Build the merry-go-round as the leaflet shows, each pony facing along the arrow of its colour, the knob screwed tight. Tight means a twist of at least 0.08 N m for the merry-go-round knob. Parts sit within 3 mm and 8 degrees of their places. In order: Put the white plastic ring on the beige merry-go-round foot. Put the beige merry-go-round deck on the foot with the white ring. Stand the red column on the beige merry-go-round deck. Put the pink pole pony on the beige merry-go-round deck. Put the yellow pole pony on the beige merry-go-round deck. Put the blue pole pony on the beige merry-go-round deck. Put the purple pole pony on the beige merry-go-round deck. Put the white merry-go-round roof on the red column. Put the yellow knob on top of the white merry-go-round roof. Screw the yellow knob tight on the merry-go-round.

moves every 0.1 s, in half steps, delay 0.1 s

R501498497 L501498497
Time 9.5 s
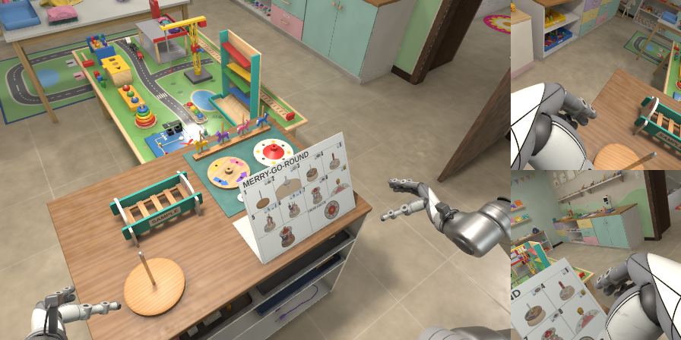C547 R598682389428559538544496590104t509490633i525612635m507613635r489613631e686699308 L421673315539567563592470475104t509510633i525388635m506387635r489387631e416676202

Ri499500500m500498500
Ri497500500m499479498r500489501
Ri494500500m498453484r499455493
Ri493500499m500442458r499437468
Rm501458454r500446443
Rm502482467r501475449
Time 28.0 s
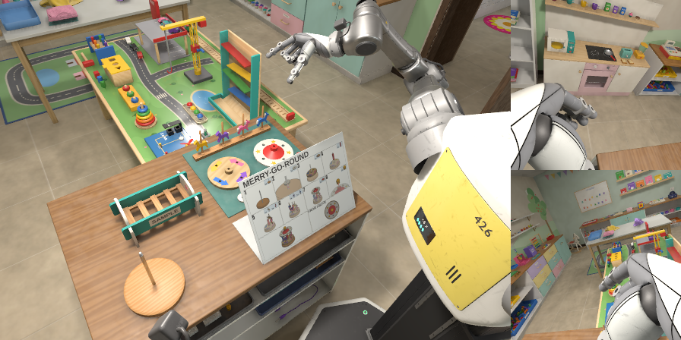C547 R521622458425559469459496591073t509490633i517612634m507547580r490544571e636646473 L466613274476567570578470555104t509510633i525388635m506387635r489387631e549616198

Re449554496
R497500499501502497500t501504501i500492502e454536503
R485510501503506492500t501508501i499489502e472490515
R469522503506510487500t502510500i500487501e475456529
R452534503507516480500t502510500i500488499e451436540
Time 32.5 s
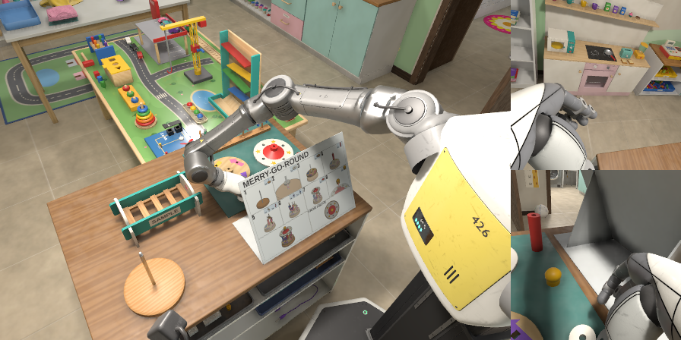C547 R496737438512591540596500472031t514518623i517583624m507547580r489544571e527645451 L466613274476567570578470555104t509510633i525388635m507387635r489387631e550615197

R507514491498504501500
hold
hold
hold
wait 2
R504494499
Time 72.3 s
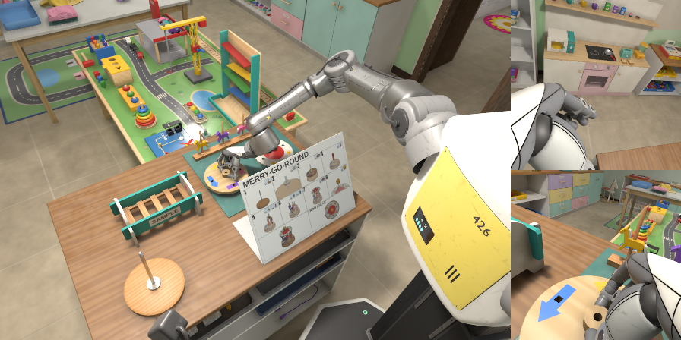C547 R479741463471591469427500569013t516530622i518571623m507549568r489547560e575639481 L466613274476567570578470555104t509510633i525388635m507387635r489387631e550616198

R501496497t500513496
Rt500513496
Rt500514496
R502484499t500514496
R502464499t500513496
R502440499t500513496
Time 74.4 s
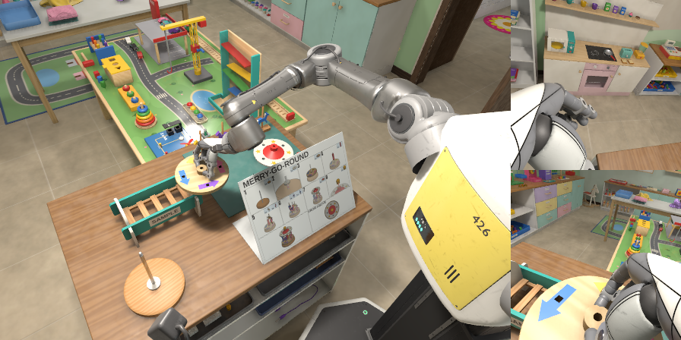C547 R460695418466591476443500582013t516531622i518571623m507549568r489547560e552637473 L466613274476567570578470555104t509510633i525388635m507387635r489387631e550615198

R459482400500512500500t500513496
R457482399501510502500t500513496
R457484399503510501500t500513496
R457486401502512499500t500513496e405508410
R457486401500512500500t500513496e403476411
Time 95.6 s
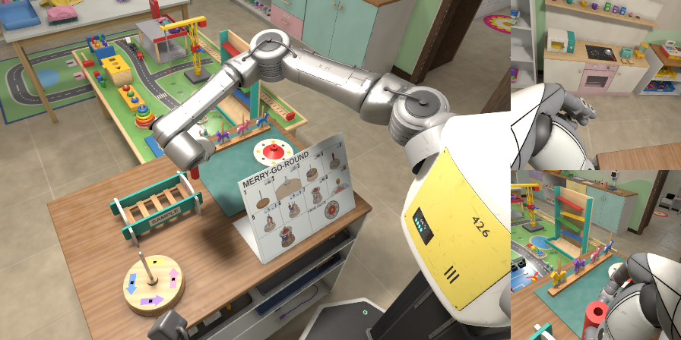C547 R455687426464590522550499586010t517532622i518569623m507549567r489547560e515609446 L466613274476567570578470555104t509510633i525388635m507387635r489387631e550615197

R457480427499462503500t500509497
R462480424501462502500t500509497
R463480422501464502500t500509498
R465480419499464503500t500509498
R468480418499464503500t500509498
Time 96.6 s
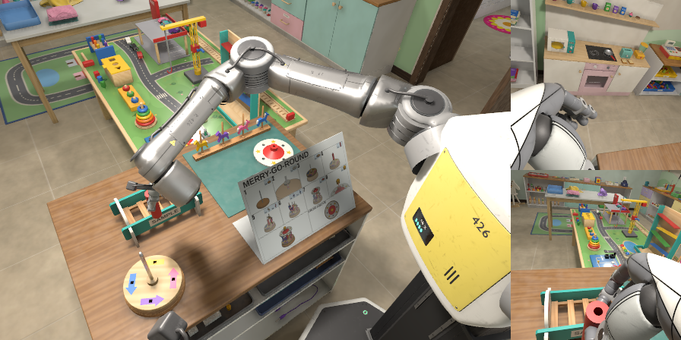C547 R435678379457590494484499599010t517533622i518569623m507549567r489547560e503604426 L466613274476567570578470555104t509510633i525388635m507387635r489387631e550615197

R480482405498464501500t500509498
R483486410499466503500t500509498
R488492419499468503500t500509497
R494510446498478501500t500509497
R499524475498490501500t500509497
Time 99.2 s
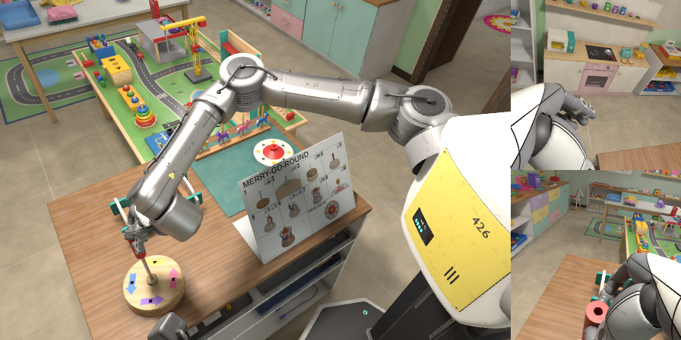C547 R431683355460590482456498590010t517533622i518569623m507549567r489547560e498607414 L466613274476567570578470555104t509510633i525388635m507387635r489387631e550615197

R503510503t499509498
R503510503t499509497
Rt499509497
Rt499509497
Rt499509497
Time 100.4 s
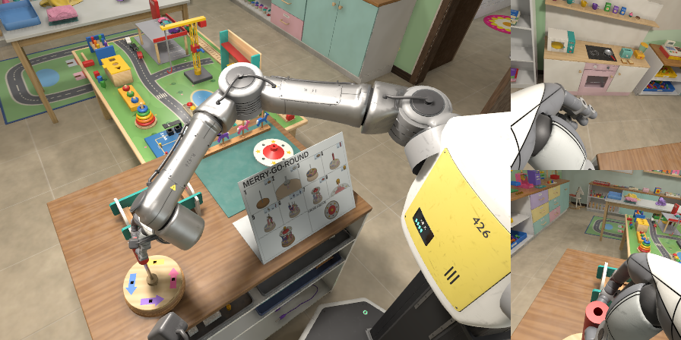C547 R431694355460590482456498590010t517533622i518569623m507549567r489547560e498615411 L466613274476567570578470555104t509510633i525388635m507387635r489387631e550615197

R503558501t499509497
R503558501t499509497
R503558501t499509497
R503556501t499509498
R503550501t499509498
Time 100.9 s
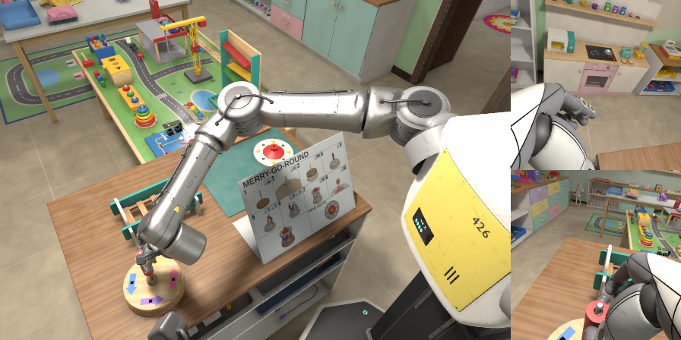C547 R431710355460590482456498590010t517533622i518570623m507549567r489547560e498625408 L466613274476567570578470555104t509510633i525388635m507387635r489387631e550615197

R503538501t499509498
R504526500t499507498i502493497
Rt500502499i501497499
R503500501t500499500i499500500
R503498501i499500500
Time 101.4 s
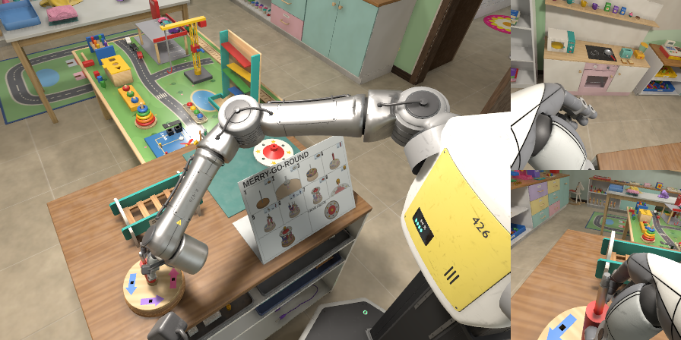C547 R431718355460590482456498590011t517532622i519570623m507549567r489547560e499629406 L466613274476567570578470555104t509510633i525388635m507387635r489387631e550615197

Rt500499500i500501500
Rt500499500
Rt500497500i500503500
Rt499493500i499507499m500499504r500499503
Rt498490500i498511499m500498507r500499506
Ri499507500m500498508r500499506
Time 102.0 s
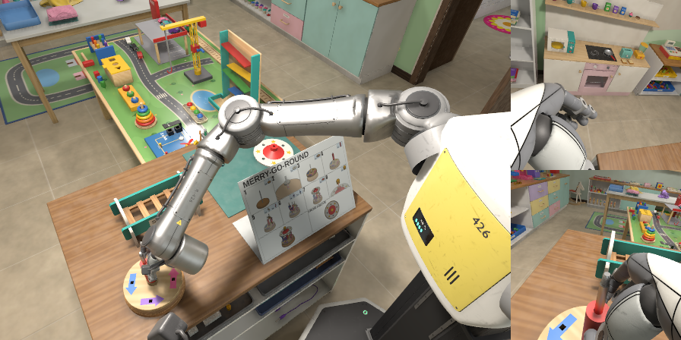C547 R431718355460590482456498590022t515525622i517578623m507547571r489546563e499629406 L466613274476567570578470555104t509510633i525388635m507387635r489387631e550615197

Rm500499507r500499506
Rm500500505r500498505
Rm500501504r500498504
hold
hold
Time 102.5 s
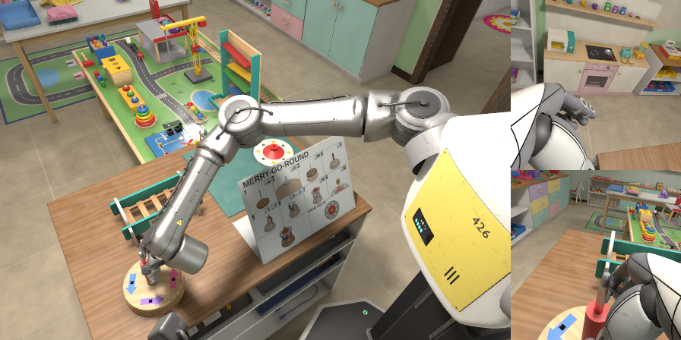C547 R431718355460590482456498590028t515520622i517582623m507547579r489544571e499629406 L466613274476567570578470555104t509510633i525388635m507387635r489387631e550615197

Rt500499501i500501502
Rt499495506i499508507
Rt497484511i499519511
Rt495475510i500525509
Rt496477505i501521503
Ri501510499
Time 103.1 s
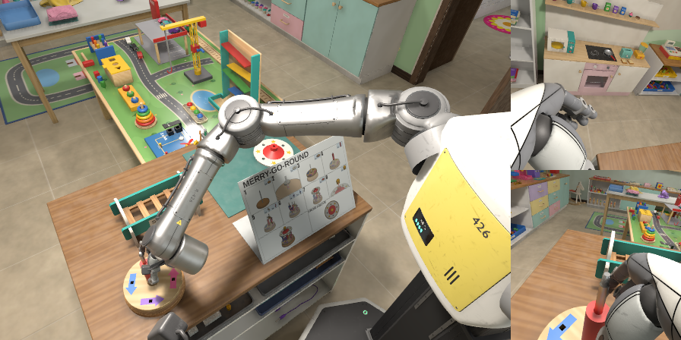C547 R431718355460590482456498590061t510500634i516607635m507547580r489543571e499629406 L466613274476567570578470555104t509510633i525388635m507387635r489387631e550615197

Rt499494498
Rt500497499
hold
hold
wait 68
R511480506
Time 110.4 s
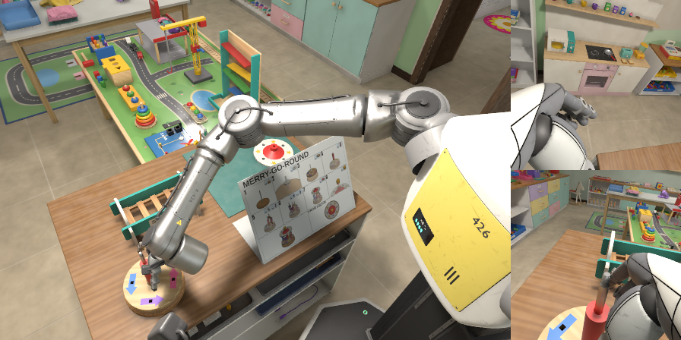C547 R431718355460590482456498590074t509490633i516612634m507547580r489543571e499629406 L466613274476567570578470555104t509510633i525388635m507387635r489387631e550615197

R522458513
R537438518
R548430529t501505501i500494501
R551436549t501508501i500490501
R549454571501500497500t502511501i500488501
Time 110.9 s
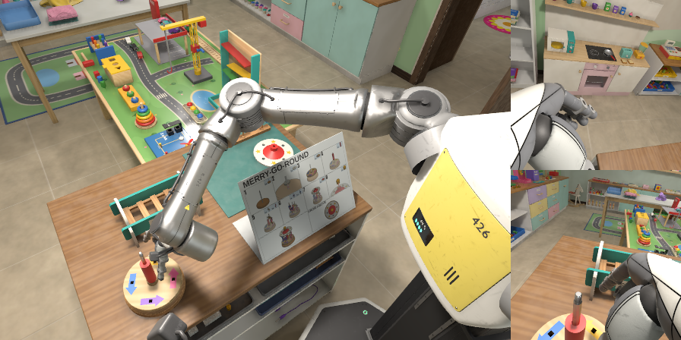C547 R439705360459590482455498589069t509492633i516608635m507547580r489543571e500618418 L466613274476567570578470555104t509510633i525388635m507387635r489387631e550615197

R541474589502500495500t502511500i500489500
R533490601502500493500t502510500i500490500
R529496604t502510500i500490500
R530496606502500495500t502510500i500489500
R531496604502500495500t502511500i500489500
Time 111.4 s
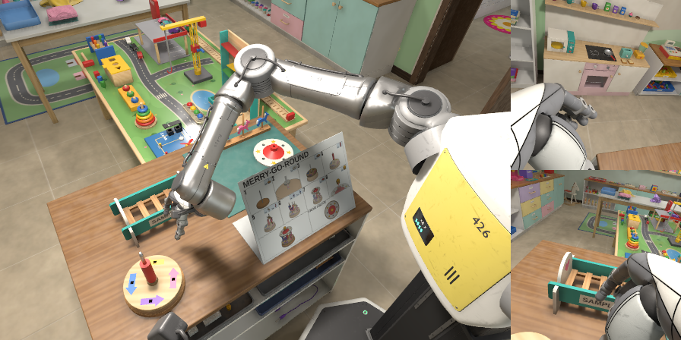C547 R449700386463591483455499589044t512509634i516591635m507547580r489543571e511610441 L466613274476567570578470555104t509510633i525388635m507387635r489387631e550616197

R533496603502500495500t502510500i500489500
R533498603502500495500t502509500i500489500
R533498601502500495500t501508500i500490500
R533498601502500495500t501507500i500495500
R534498600502500495500t501507500i500497500
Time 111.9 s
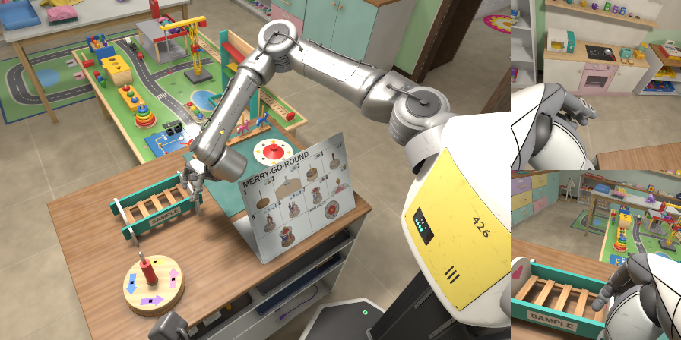C547 R457700414467593485455499589021t514523634i516574635m507547580r489543571e527604459 L466613274476567570578470555104t509510633i525388635m507387635r489387631e550616197

R537500601500500496500t500501499i500495499e558474544
R536498600500500496500t500499500i500499500
R536498600502500495500t500501500
R536500600502502495500t500501500i500499500
R536500600502502495500t501507499i501493498m500500498r500500499
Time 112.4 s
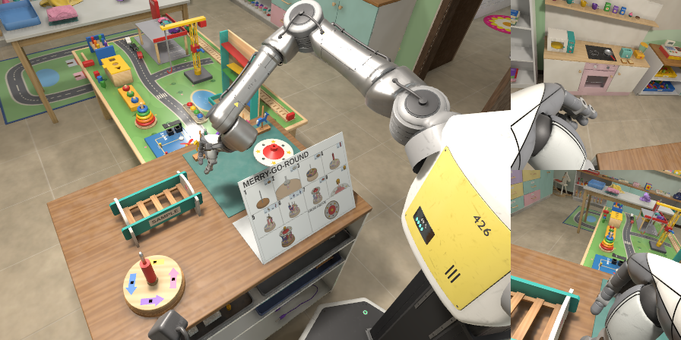C547 R467701444472595486455500589016t515527634i517571635m507547580r489543571e544597471 L466613274476567570578470555104t509510633i525388635m507387635r489387631e550615197

R538500599503500497500t500501500i499500500m499500500r500500501
R540502598503500497500t500501500i499500500r500500501
R540502598502500495500t500504499i500496499m500500499r500500499
R540502598t500500501i500502501m500500501r499500500
R539502596501500497500t500503500i501498500m500499500r500500499
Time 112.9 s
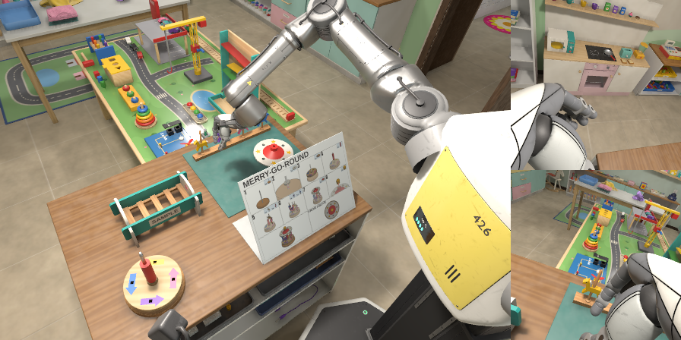C547 R476702469476596488455500589009t515531633i517567634m507547579r489543571e559592477 L466613274476567570578470555104t509510633i525388635m507387635r489387631e550615197

R541502596502500495500t499498501i499505501m500500502r500500501
R541502596502500495500
R542502597503500497500
R544504597503502497500
R544504597503502497500
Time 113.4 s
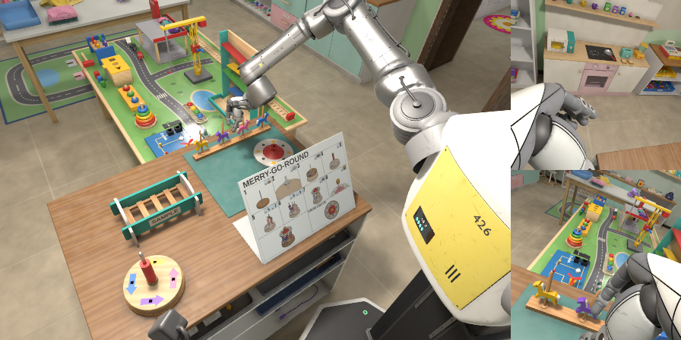C547 R487703496480597489455500589013t515530634i516571635m507547581r489543571e568590479 L466613274476567570578470555104t509510633i525388635m507387635r489387631e550615197

R543506595503500497500
R545506594502500495500
R544508592
R540520581501500497500
R532534567
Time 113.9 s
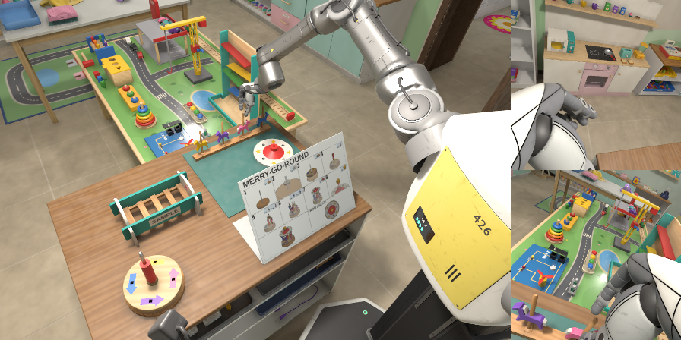C547 R499707524484598491455501589013t515530634i516571635m507547581r489543571e569593480 L466613274476567570578470555104t509510633i525388635m507387635r489387631e550615197

R518540540502500499500
R509538518
R504524500
hold
hold
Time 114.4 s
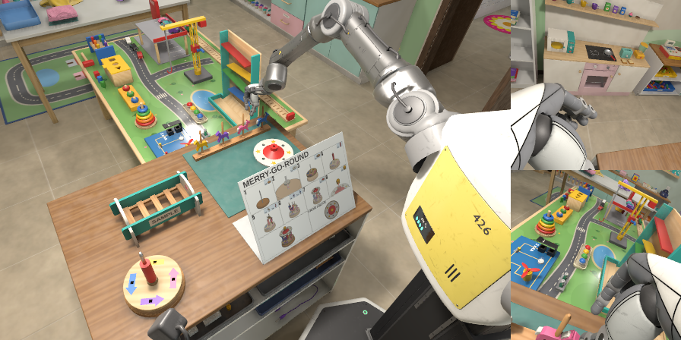C547 R501715530485599492455501589013t515530634i516571635m507547581r489543571e567600481 L466613274476567570578470555104t509510633i525388635m507387635r489387631e550615197

Re483500494
hold
hold
R498510494
R495526491
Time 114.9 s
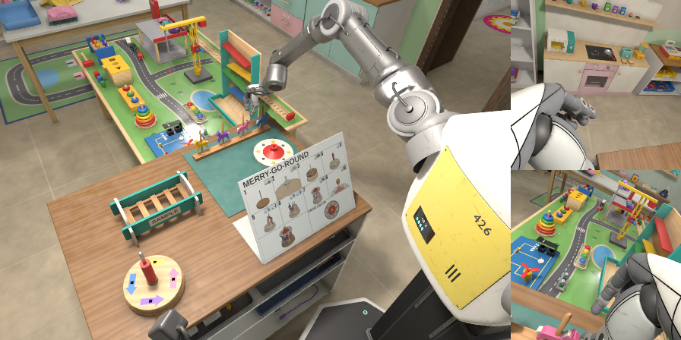C547 R501715530485598492455501589013t515530634i516571635m507547581r489543571e566600480 L466613274476567570578470555104t509510633i525388635m507387635r489387631e550615197

R495538491
R495542491
R497538493
R499528496
R501514497
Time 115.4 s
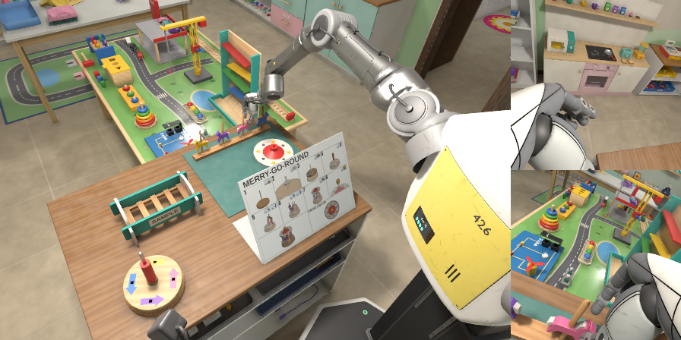C547 R499726528485598491455501589013t515530634i516571635m507547581r489543571e559608479 L466613274476567570578470555104t509510633i525388635m507387635r489387631e550615197

hold
hold
Rt500502500i500499500
Rt501505500i501495500
Rt501505500
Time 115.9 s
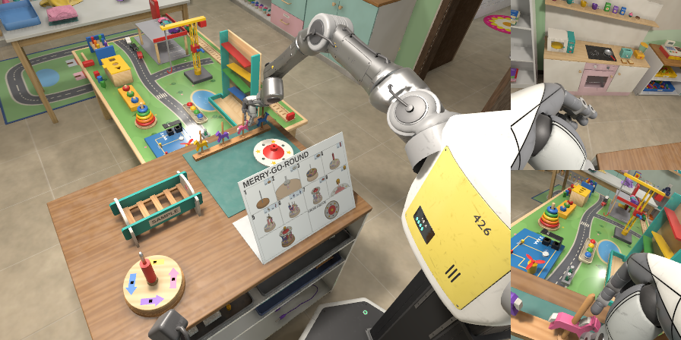C547 R499727528485598491455501589011t515532634i516570635m507547581r489543571e558608479 L466613274476567570578470555104t509510633i525388635m507387635r489387631e550615197

Rt501504500i500495500
Rt501504500i500495500
Ri500495500
Rt501504500i501495500
Rt501504500i501495500
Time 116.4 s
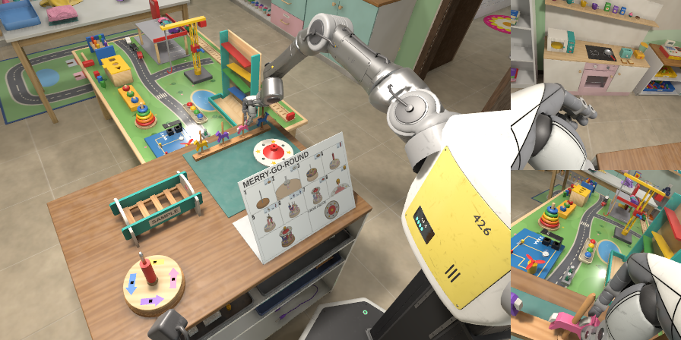C547 R499727528485598491455501589002t516537634i517563636m507547581r489543571e558608479 L466613274476567570578470555104t509510633i525388635m507387635r489387631e550615197

Rt500504499i500495499m500500499r500500499
Rt501509497i502491496m500500496r500500497
Rt501514495i502486494
Rt501514495i502487495m500500496r500500497
Rt501514495i502486495m500500497r500500497
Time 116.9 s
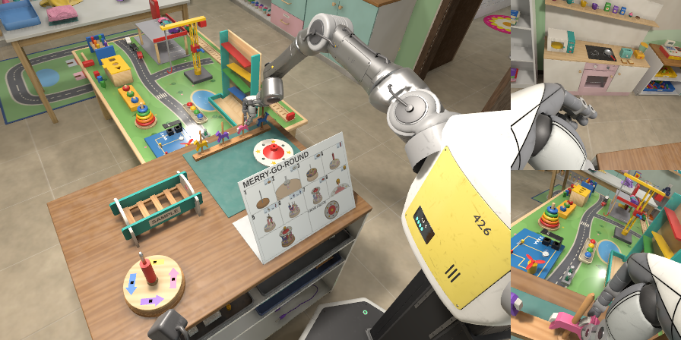C547 R499727528485598491455501589000t517539634i517561635m507547577r489543568e558608479 L466613274476567570578470555104t509510633i525388635m507387635r489387631e550615197

Rt501514495m500500497r500500497
Rt501513496m500500497r500500497
Rt501513496m500500497r500501497
Rt501513496m500500497r500501497
Rt501514495m500500497r500501497
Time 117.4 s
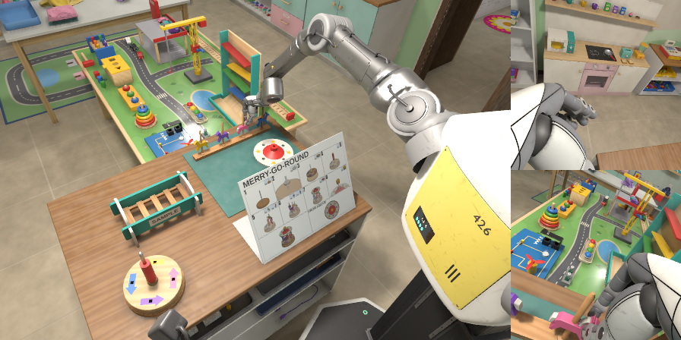C547 R499727528485598491455501589000t517538634i517561635m507548572r489544563e558608479 L466613274476567570578470555104t509510633i525388635m507387635r489387631e550615197

Rt501514495m500500497
R503484497t501514495m500500497r500501498
R503464497t501514496m500501497
R502442495t501514496r500502499
R501426491t501514496
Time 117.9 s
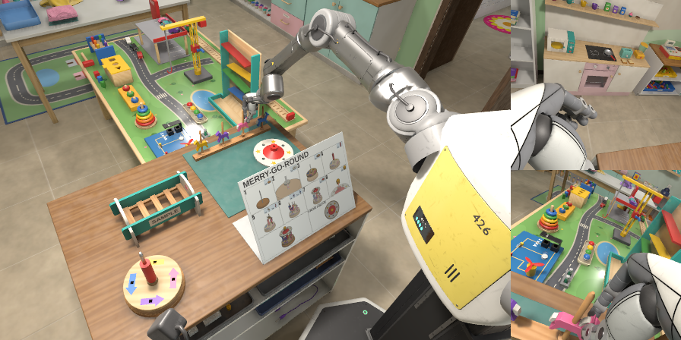C547 R499721528485598492455501589000t517539634i517561635m507549568r489546561e561603479 L466613274476567570578470555104t509510633i525388635m507387635r489387631e550615197

R495432465500494500500t501514495
R482456425500486500500t501514495
R470474400500480500500t501514495
R465482393500478500500t501514495
R466484391500478500500t501514496
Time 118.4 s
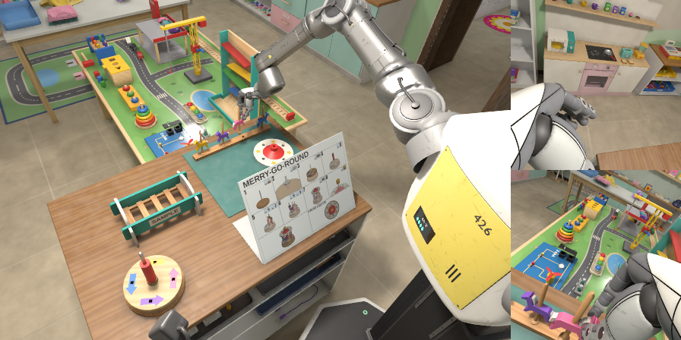C547 R493710510485598490444500583000t517539634i517561635m507549568r489547560e567592479 L466613274476567570578470555104t509510633i525388635m507387635r489387631e550615197

R469484392499480498500t501513496
R470484394499480498500t501513496
R468484394500478500500t501514495
R468484394498478501500t501514495
R468484394498478501500t501514495
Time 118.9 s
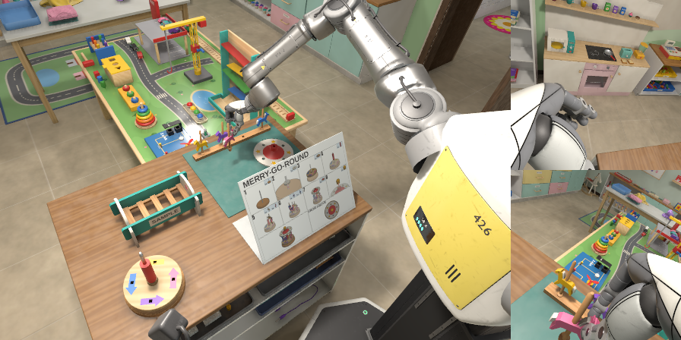C547 R484706481488599488429500571000t517539634i517561635m507549568r489547560e565591479 L466613274476567570578470555104t509510633i525388635m507387635r489387631e550615197

R467484393500478500500t501514495
R468484394499480498500t501514495
R469484396499480498500t501514495e459508488
R468482394498478501500t501513496e456506485
R468482394498478501500t501513496e452506482
